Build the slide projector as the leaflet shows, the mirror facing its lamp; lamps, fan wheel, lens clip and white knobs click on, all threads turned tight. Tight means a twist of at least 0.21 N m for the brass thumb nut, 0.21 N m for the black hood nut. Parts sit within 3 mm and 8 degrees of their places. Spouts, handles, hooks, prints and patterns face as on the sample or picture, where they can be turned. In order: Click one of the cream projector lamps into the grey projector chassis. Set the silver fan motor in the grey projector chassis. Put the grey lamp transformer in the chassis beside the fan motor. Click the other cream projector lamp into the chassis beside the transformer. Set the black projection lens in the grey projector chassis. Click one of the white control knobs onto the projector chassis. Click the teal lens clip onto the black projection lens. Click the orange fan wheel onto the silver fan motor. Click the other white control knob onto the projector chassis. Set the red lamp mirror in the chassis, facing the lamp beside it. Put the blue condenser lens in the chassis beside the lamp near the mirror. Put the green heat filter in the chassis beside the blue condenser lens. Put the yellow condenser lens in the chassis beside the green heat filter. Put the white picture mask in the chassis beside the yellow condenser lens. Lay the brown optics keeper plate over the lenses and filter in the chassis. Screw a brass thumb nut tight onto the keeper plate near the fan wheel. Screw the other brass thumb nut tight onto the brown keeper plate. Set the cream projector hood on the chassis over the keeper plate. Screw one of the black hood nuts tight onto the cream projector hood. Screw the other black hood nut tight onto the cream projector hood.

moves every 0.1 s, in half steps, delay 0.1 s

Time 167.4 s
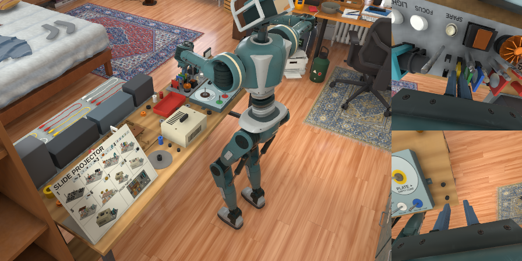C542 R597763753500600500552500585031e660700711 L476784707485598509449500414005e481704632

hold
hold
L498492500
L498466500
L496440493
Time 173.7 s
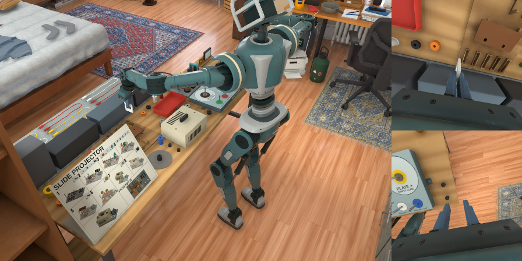C542 R597763753500600500552500586031e660700711 L405770611484598508449499414005e454693547

L557496599500500498500e488482571
L557496598
L558496596
L560496596
L560496596
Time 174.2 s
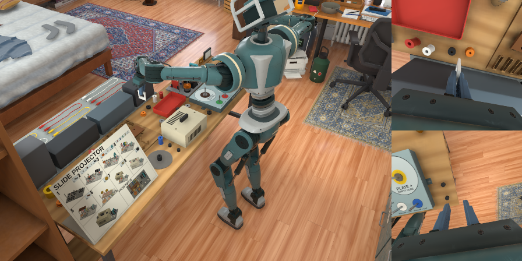C542 R597763753500600500552500586031e660700711 L422769640485599508449499414005e451690570

L562496596e506492588
L562498595e512492591
L561496592e517494586
L565496593
L565496593
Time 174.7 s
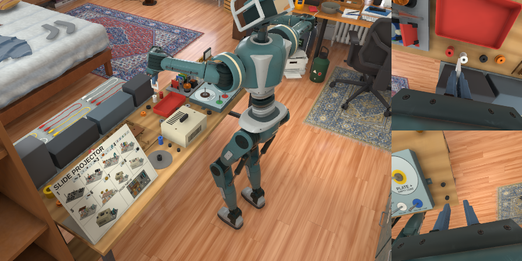C542 R597763753500600500552500585031e660700711 L438768666485599508449499414005e454689593

L569498594
L569496590
L568496588e548502585
L572496587
L574496587
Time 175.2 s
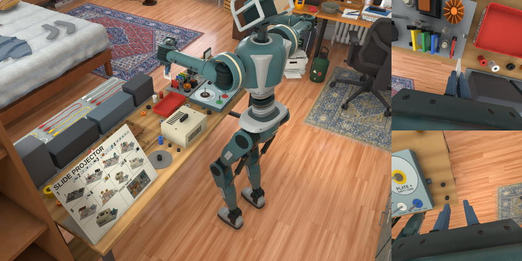C542 R597763753500600500552500585031e659700711 L454767688485599508449500414005e462691612

L579498582
L581502576
L577514565501500502500
L570528551
L542544530e546528531
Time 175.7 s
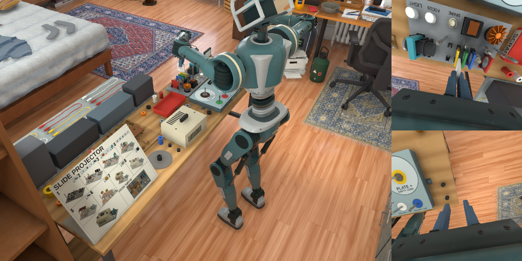C542 R597763753500600500552500586031e660700711 L476769711485598508449499414005e483698634

L514550511
L500534500
hold
L498500500
hold
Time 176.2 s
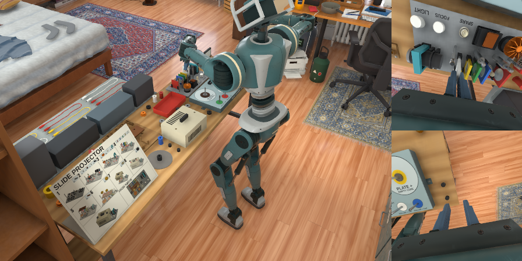C542 R597763753500600500552500585031e659700711 L480777713484598509449500414005e487702636

hold
L500504500
L500510500
L500512500500498500500
L500512500
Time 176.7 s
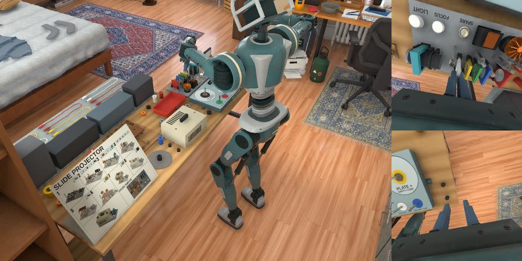C542 R597763753500600500552500585031e660700711 L479778713485598509449499414005e487703637

L500512500
L500512500
L500512500
L500510500
L500510500
